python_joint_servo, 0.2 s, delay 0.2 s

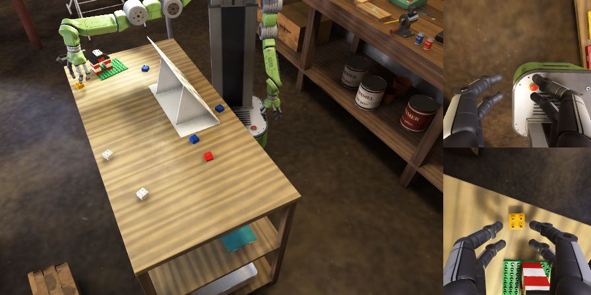R joints 67 57 21 17 147 106 -145, 340 -797 850, 5 -11 -99, -72 -69 4, 44, tips 19 -31 147, 18 29 147, -18 29 146, -18 -29 147. L joints 3 -21 3 79 160 72 -113, 249 206 442, 0 0 -100, 0 -100 0, 49, tips 18 33 146, 18 -33 146, -18 -33 146, -18 33 146. Torso joints 615. Base. Camera 1816 -148 1865, -68 2 -73, 5 100 -2
right.servo_j([1.163, 0.997, 0.371, 0.288, 2.557, 1.854, -2.523])
right.gripper.move(0.044)
right.move_thumb(0.019, -0.031, 0.147)
right.move_index(0.018, 0.029, 0.147)
right.move_middle(-0.018, 0.029, 0.146)
right.move_ring(-0.018, -0.029, 0.147)
left.servo_j([0.055, -0.372, 0.052, 1.382, 2.797, 1.249, -1.972])
left.gripper.move(0.049)
left.move_thumb(0.018, 0.033, 0.146)
left.move_index(0.018, -0.033, 0.146)
left.move_middle(-0.018, -0.033, 0.146)
left.move_ring(-0.018, 0.033, 0.146)
torso.move(0.615)
base.move(0.000, 0.000, 0.000)

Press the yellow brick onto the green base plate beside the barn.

right.servo_j([1.165, 1.001, 0.345, 0.294, 2.569, 1.831, -2.512])
right.move_thumb(0.019, -0.030, 0.146)
right.move_index(0.018, 0.030, 0.147)
right.move_middle(-0.018, 0.030, 0.147)
right.move_ring(-0.018, -0.030, 0.147)
left.servo_j([0.054, -0.372, 0.052, 1.382, 2.796, 1.250, -1.972])
left.gripper.move(0.050)
